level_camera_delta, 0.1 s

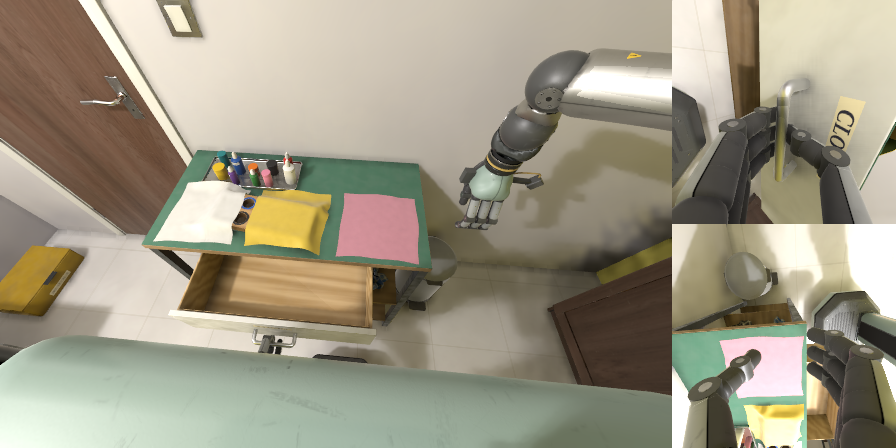R 317 490 365, 0 100 -1, -9 -1 -100, 53, tips 0 -36 145, 23 34 146, 0 34 146, -23 34 146. L -190 806 126, 6 64 76, 6 -77 64, 0, tips 0 5 143, 23 -5 146, 0 -5 146, -23 -5 146. Base. Head 5 56. Camera 1490, 0 83 56, 100 0 0

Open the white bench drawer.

R500500499500500500499t500500500i500500500m500500500r500500500 L498498486500500500501t500481488i500512494m500512494r500511495 B500500500
